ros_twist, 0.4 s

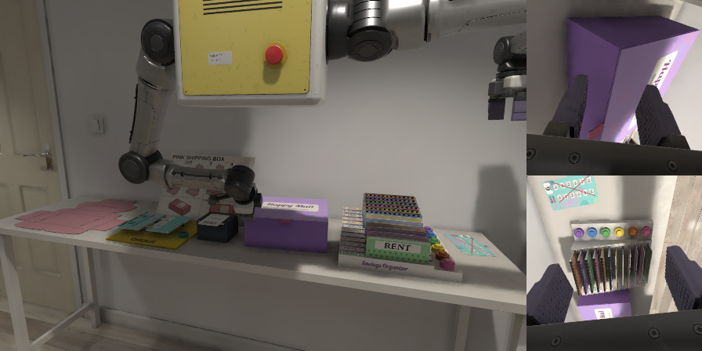R 336 -630 1248, 1 -5 -100, -99 -13 0, 94. L 228 87 943, 70 5 -71, 71 6 71, 50. Base. Camera -679 -203 1253, 95 26 -20, 26 -96 0

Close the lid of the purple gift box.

right_twist: {linear: {x: 0.000, y: 0.000, z: 0.000}, angular: {x: 0.00, y: 0.00, z: 0.00}}
right_gripper: {position: 0.094}
left_twist: {linear: {x: -0.051, y: -0.004, z: 0.162}, angular: {x: 0.00, y: 0.00, z: 0.00}}
left_gripper: {position: 0.094}
cmd_vel: {linear: {x: 0.000, y: 0.000}, angular: {z: 0.000}}
